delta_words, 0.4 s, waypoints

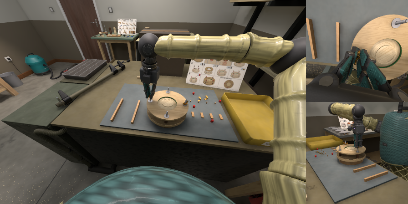R -15 346 431, -1 100 0, 95 1 -30, 11. Camera 516, 0 69 73, 100 0 0

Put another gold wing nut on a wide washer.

R down 9 close 4
